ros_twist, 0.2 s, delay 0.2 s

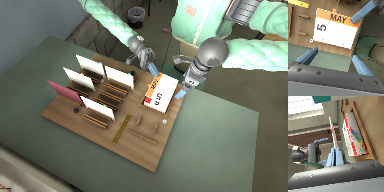R 647 42 939, 46 89 -8, 2 -10 -99, 3. L 659 174 979, 5 -23 -97, -98 -19 0, 110. Base. Camera 1087 260 1530, -45 -29 -85, -57 82 2

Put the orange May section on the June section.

right_twist: {linear: {x: 0.000, y: 0.000, z: 0.000}, angular: {x: 0.00, y: 0.00, z: 0.00}}
right_gripper: {position: 0.000}
left_twist: {linear: {x: 0.000, y: 0.000, z: 0.000}, angular: {x: 0.00, y: 0.00, z: 0.00}}
left_gripper: {position: 0.110}
cmd_vel: {linear: {x: 0.000, y: 0.000}, angular: {z: 0.00}}
